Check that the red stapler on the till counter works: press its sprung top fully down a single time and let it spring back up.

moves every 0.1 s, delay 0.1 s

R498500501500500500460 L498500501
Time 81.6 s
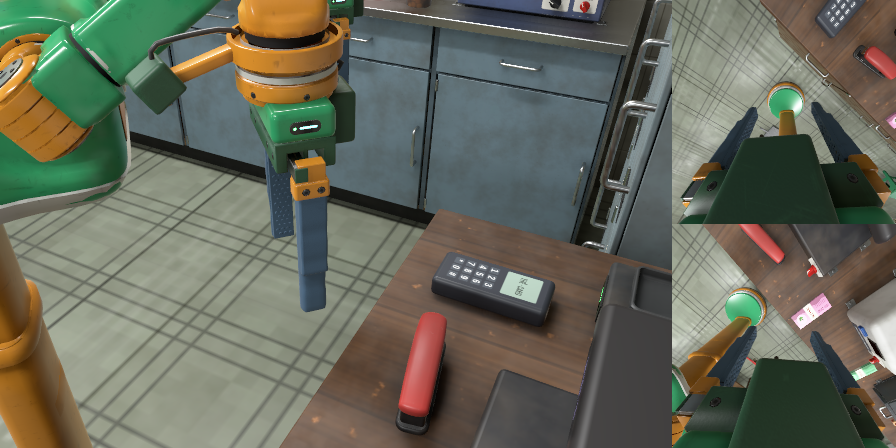C536 R490576339500600500529500404080e476527388 L496585438499600500530501404080e455535467

R503502506500500500460
R511507515500500500460
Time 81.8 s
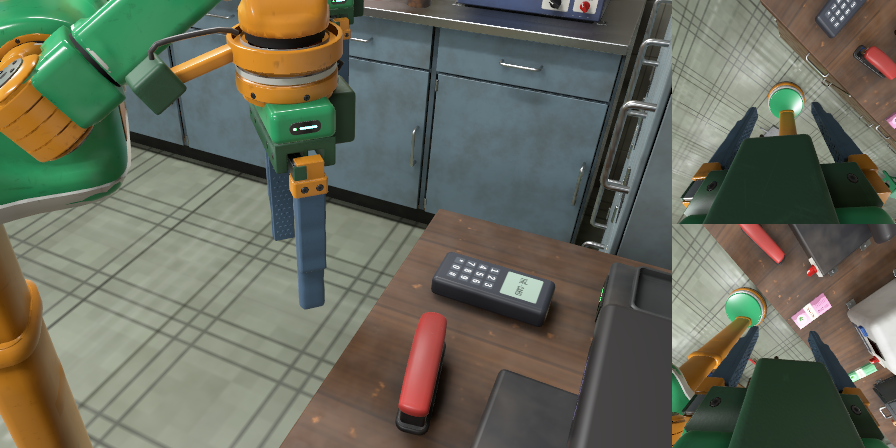C536 R491577340500600500529500404052e476528388 L496585438499600501530501404080e455535467

R520513526500500500460
R527518535500500500466
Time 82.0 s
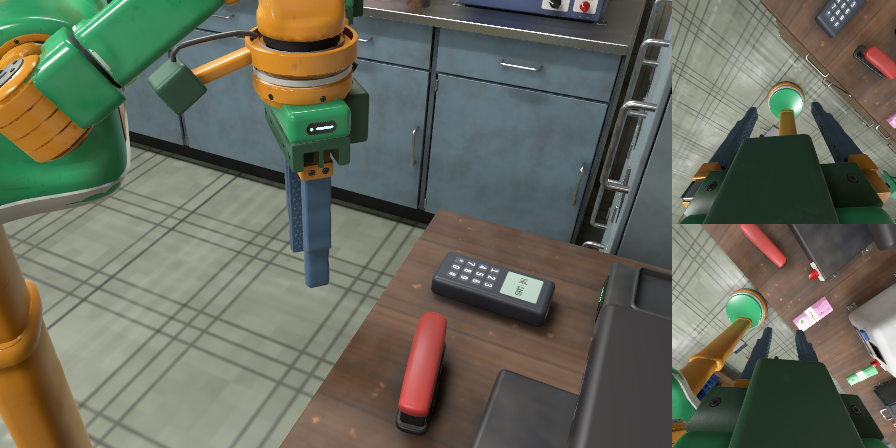C536 R495579345499600500529500404013e477530392 L496585438499600501530501404080e455535467

R531522540
R532525540
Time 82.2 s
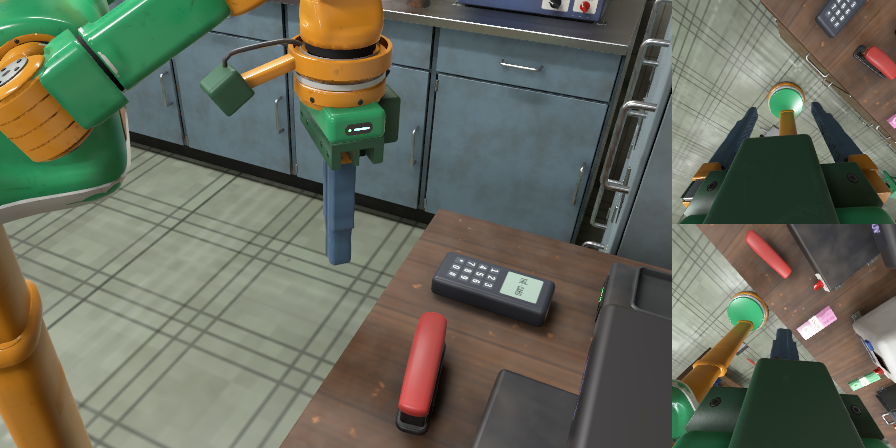C536 R502584353499600499529499404000e477535396 L496585438499600501530501404080e455535467

R531528539
R530530538
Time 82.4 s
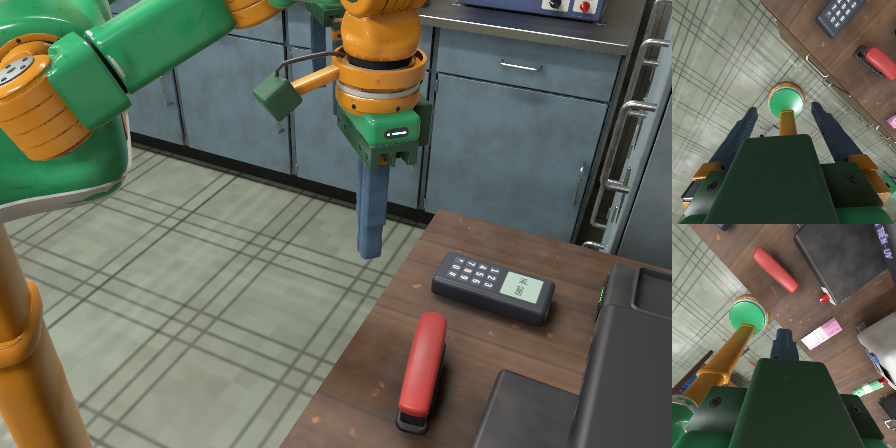C536 R509590360498600499529499404000e477540400 L496585438499600501530501404080e455535467

R528533536
R527536534
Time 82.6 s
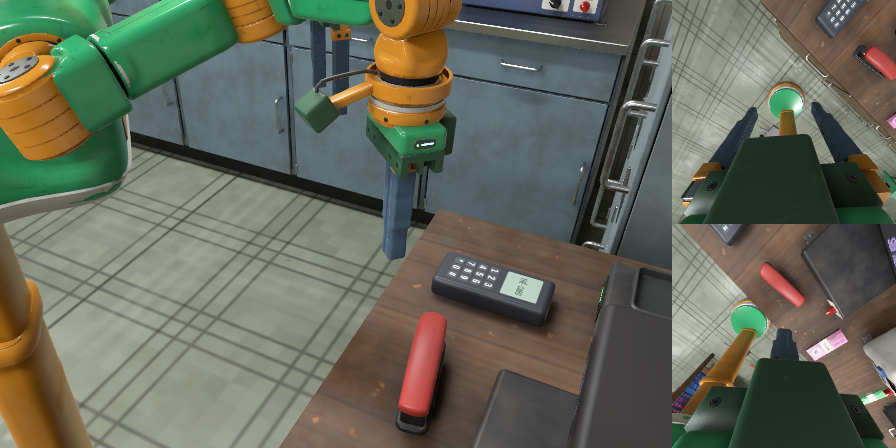C536 R515596368498600499529499404000e478544402 L496585438499600501530501404080e455535466

R525541531
R521545527502500498500
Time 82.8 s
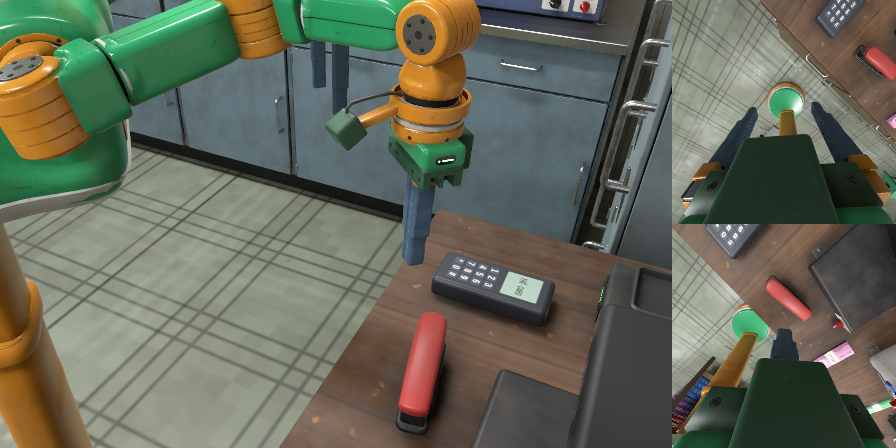C536 R521605374498600499529499404000e479549403 L496585438499600501530501404080e455535467

R516544521
R510541514
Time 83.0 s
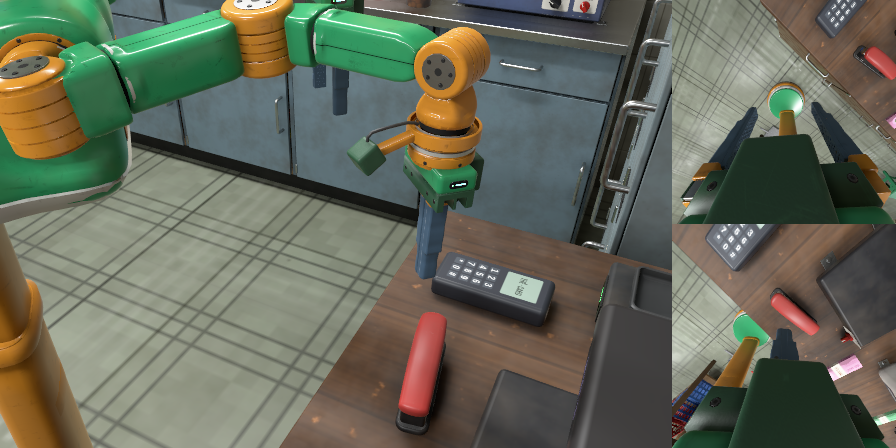C536 R525615378498600499529500404000e479554402 L496585438499600501530501404080e455535467

R505534509
R502526505
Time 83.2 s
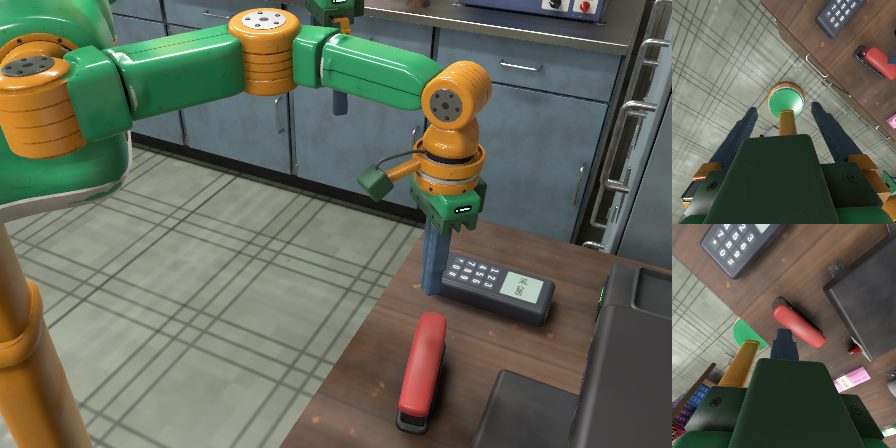C536 R526622380499600500529500404000e480558402 L496585438499600501530501404080e455535467

R500515502
R499506500
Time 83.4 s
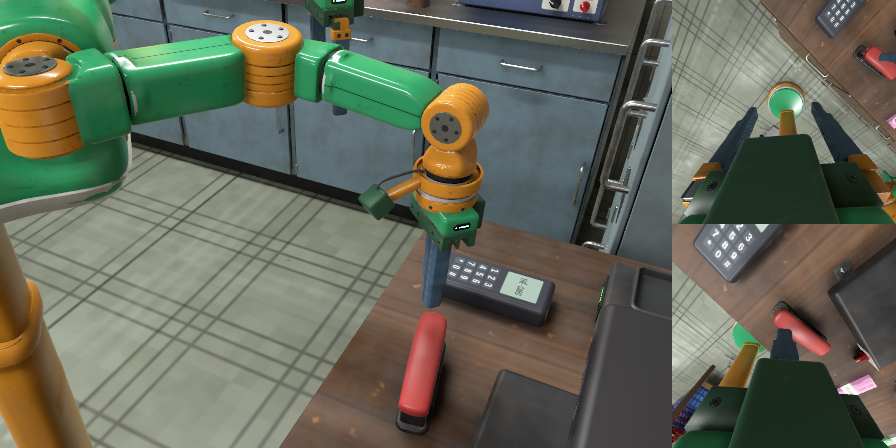C536 R527626380499600500529500404000e480560402 L496585438499600501530501404080e455535467

hold
hold
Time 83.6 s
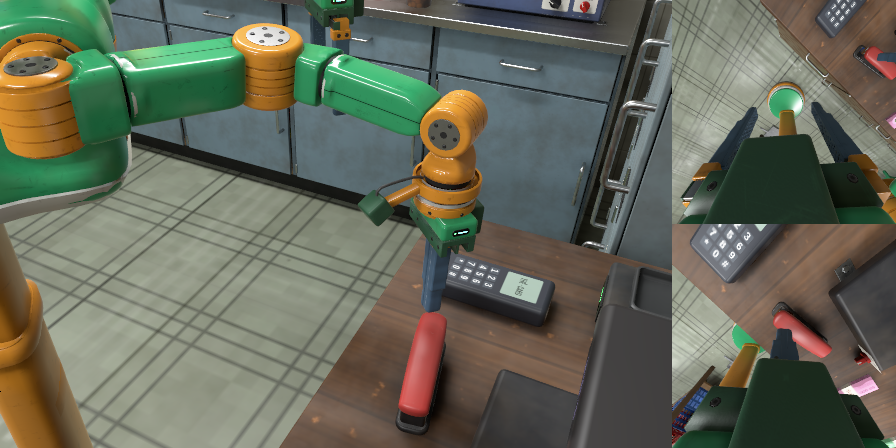C536 R527626380500600500529500404000e480560402 L496585438499600501530501404080e455535467

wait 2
R498499501
R497499501
hold
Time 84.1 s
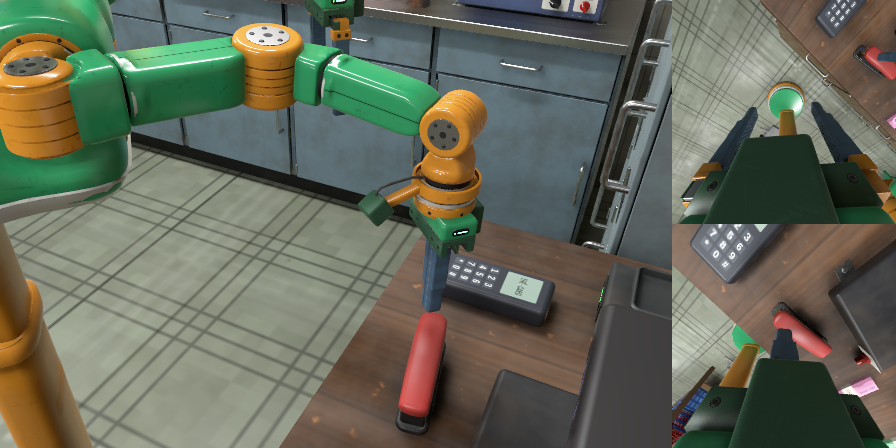C536 R527626380500600500529500404000e480560402 L496585438499600501530501404080e455535467

R497499501
hold
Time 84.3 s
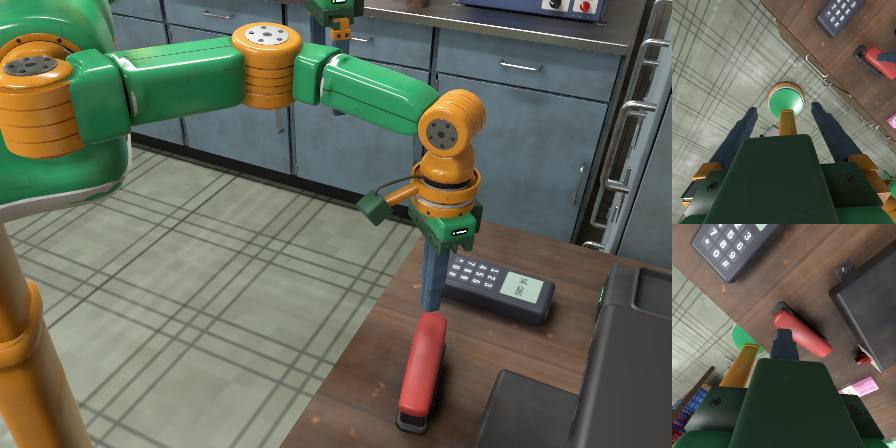C536 R526626380500600500529500404000e480560402 L496585438499600501530501404080e455535467

hold
R498506499
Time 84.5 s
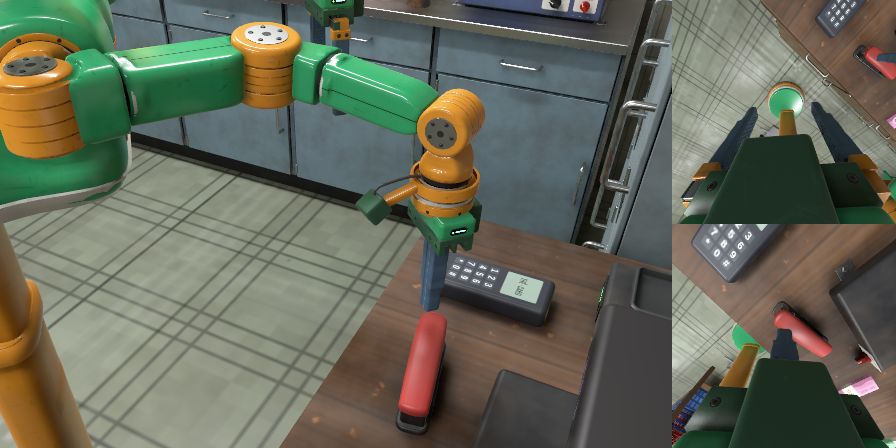C536 R526626381500600500529500404000e480560402 L496585438499600501530501404080e455535467

R499512498
R499514499
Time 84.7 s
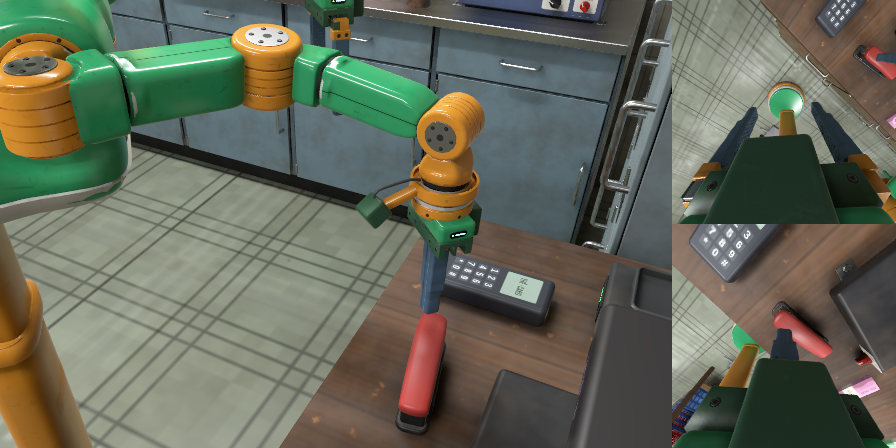C536 R526629380500600500529500404000e480561402 L496585438499600500530501404080e455535467

R498513499
R498513501
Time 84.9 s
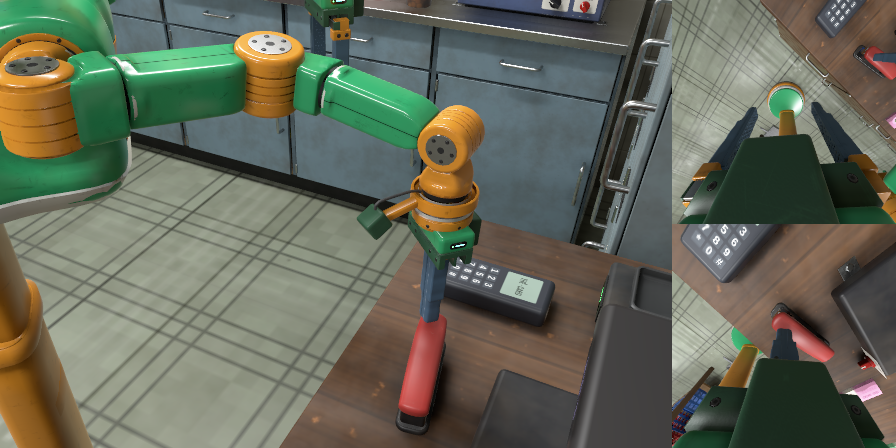C536 R527632380500600500529500404000e480563401 L496585438499600501530501404080e455535467

R498513502
R499512502
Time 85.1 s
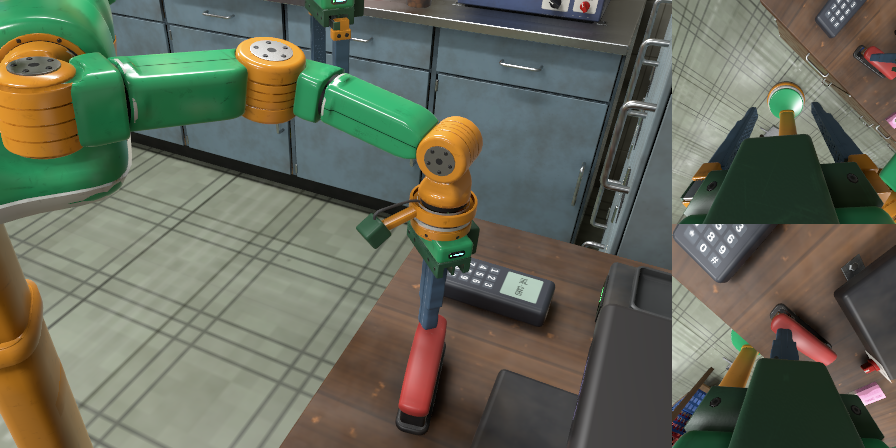C536 R527634380500600500529500404000e480564401 L496585438499600500530501404080e455535467

R499511501
R498508500
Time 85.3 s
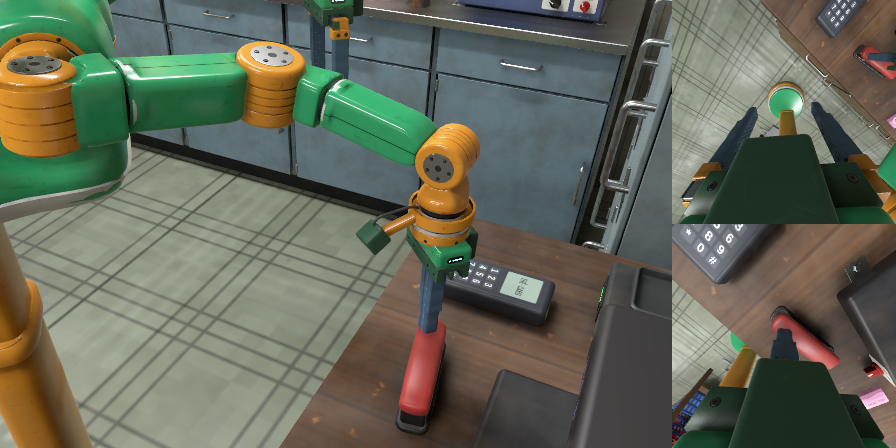C536 R527636381500600500529500404000e480565401 L496585438499600500530501404080e455535467

hold
hold
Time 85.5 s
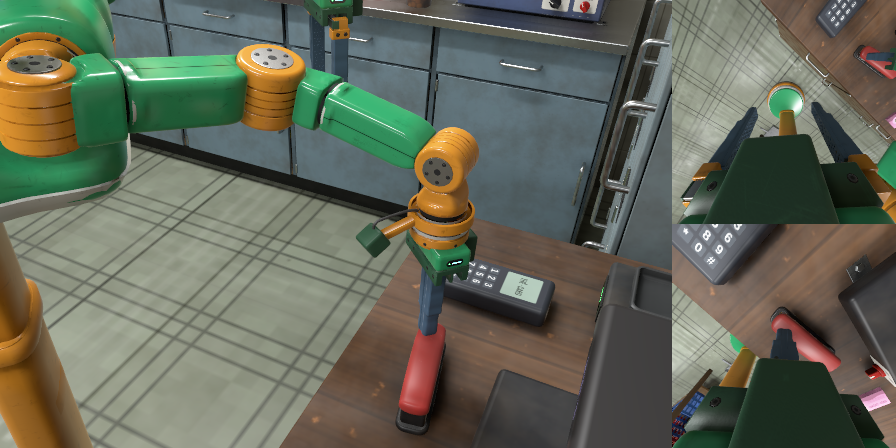C536 R527637381500600500529500404000e480565401 L496585438499600500530501404080e455535467

R498496499
R498487498
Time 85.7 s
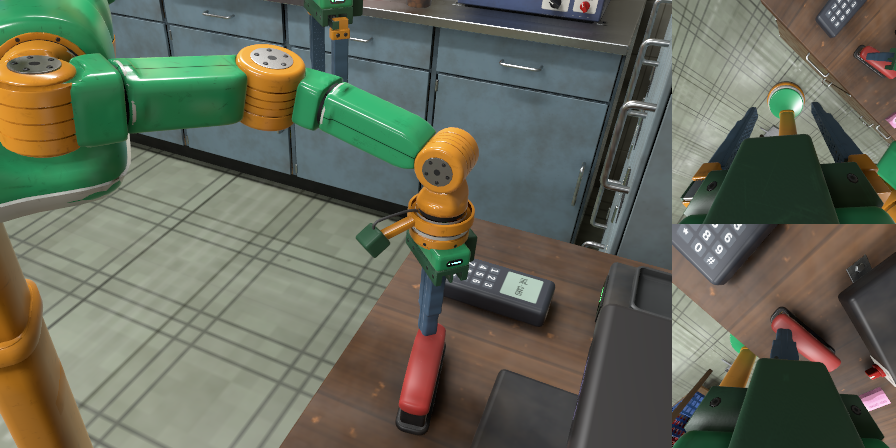C536 R527636381500600500529500404000e480565401 L496585438499600500530501404080e455535466

R498479497
R497473498500500500540
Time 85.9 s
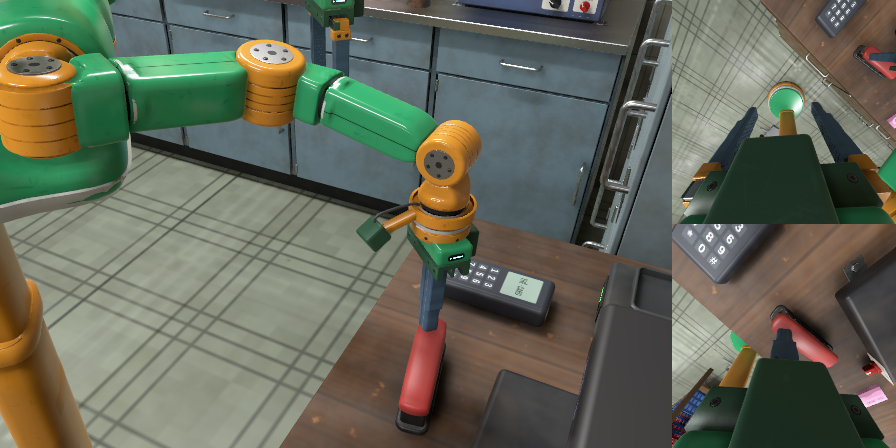C536 R527632380500600500529500404000e480563401 L496585438499600501530501404080e455535466

R495463496500500500540e499478503 Le501501499
R492455493500500500540
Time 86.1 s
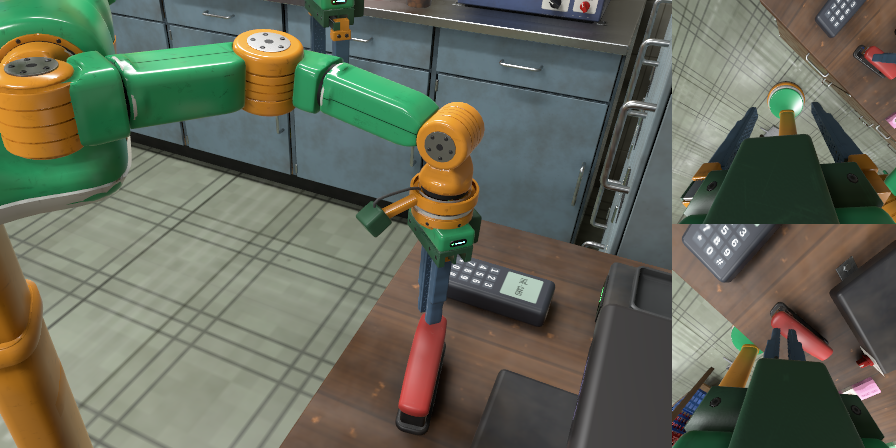C536 R526625379500600500529500404032e480559402 L496585438499600501530501404080e455535466

R487453488500500500540
R484455484499500501530
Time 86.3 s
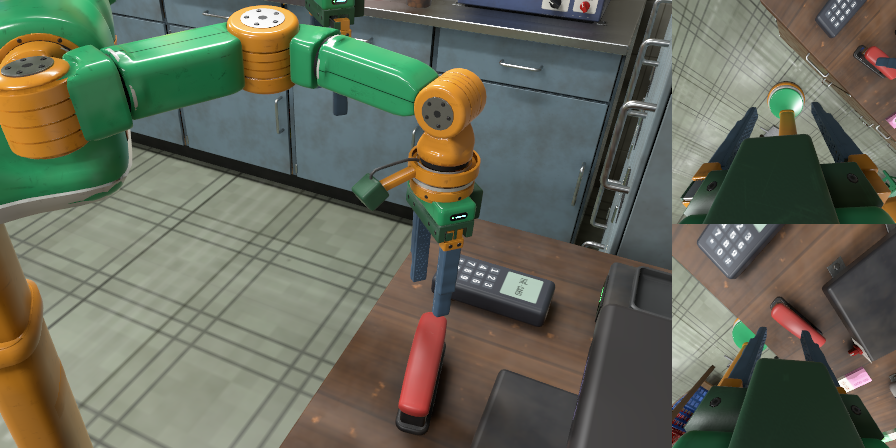C536 R524615377501600500529500404071e479553403 L496585438499600500530501404080e455535467

R484464484
R486475486
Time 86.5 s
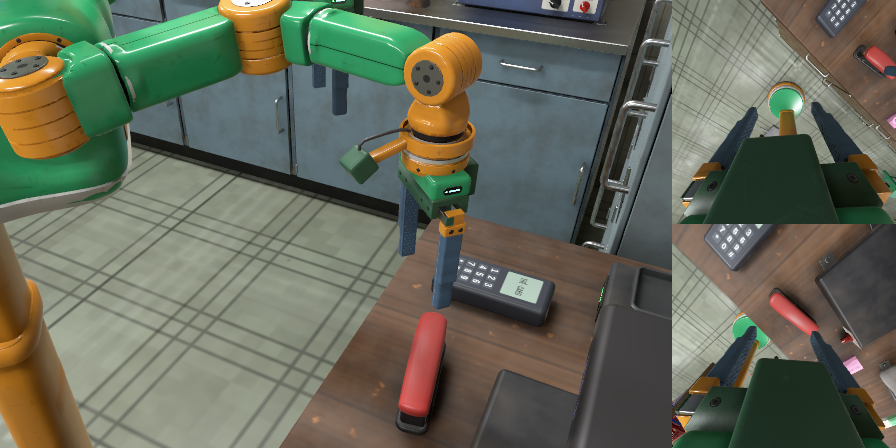C536 R521607374501600500529500404080e478549403 L496585438499600500530501404080e455535467

R490487492
R495495497
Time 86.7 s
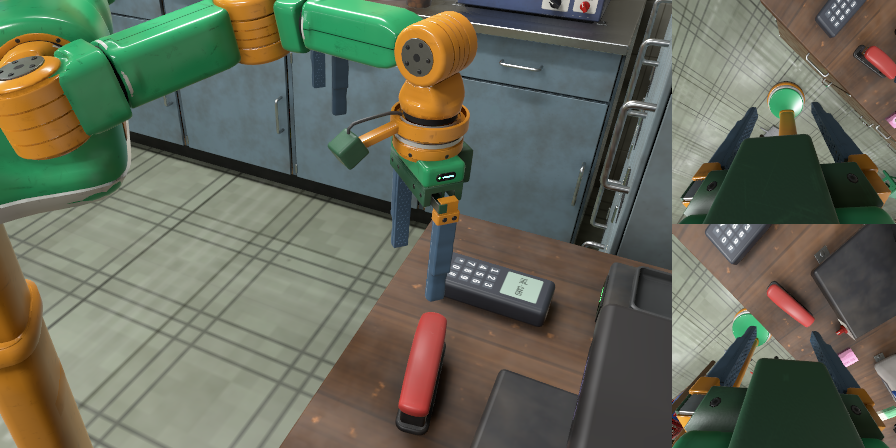C536 R519604372500600500529500404080e478548403 L496585438499600501530501404080e455535466

R498499500500500500500
hold
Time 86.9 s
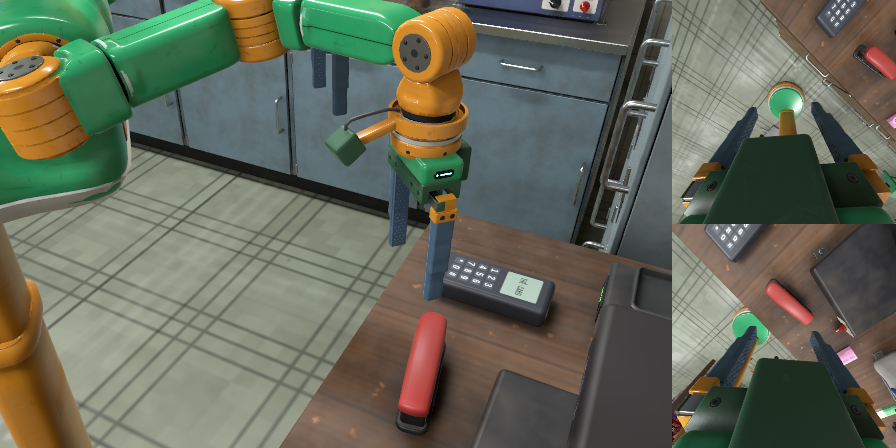C536 R519604371500600500529500404080e478548403 L496585438499600501530501404080e455535466

hold
hold
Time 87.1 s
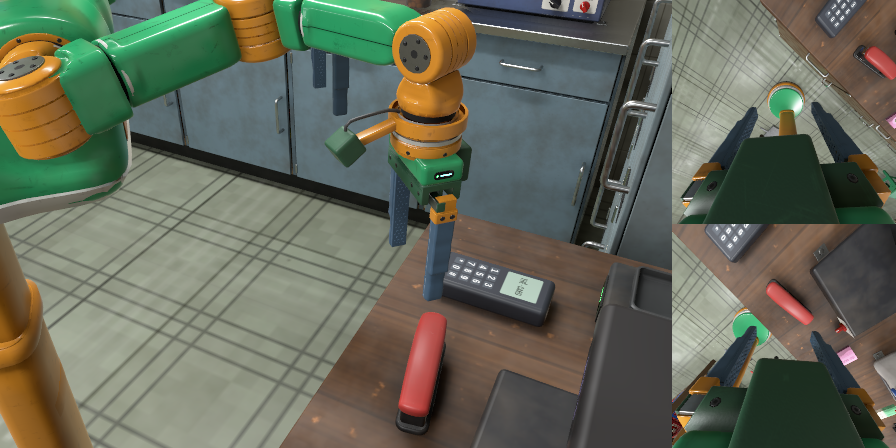C536 R519604371500600500529500404080e478547403 L496585438499600501530501404080e455535467

hold
hold
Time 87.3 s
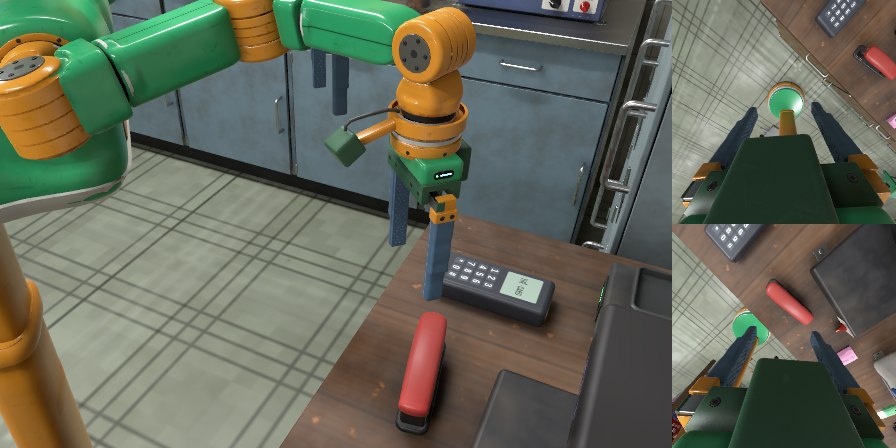C536 R519604371500600500529500404080e478547403 L496585438499600501530501404080e455535467

hold
hold
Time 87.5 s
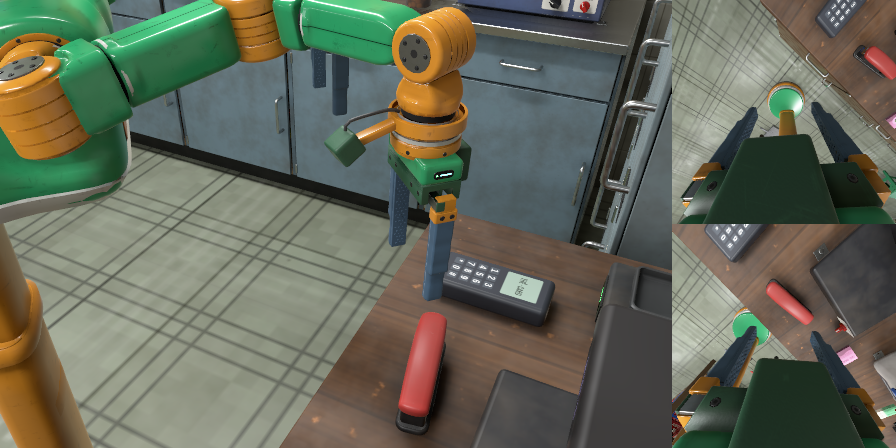C536 R519604371500600500529500404080e478547403 L496585438499600501530501404080e455535467

hold
hold
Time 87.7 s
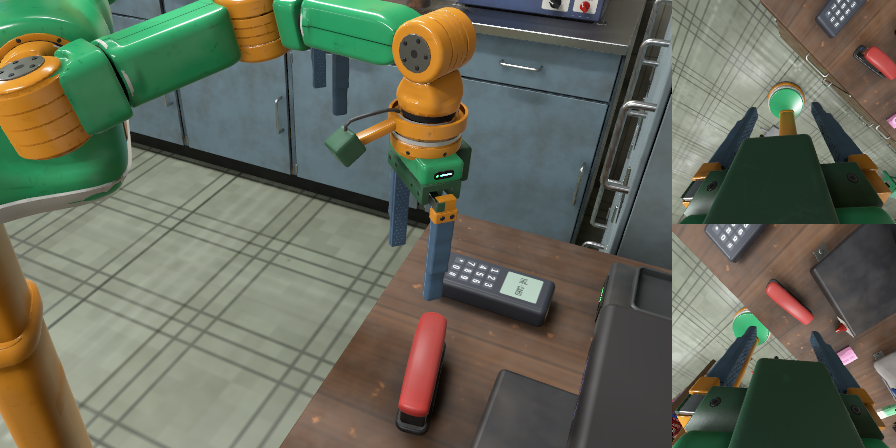C536 R519604371500600500529500404080e478548403 L496585438499600501530501404080e455535467

hold
hold
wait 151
done
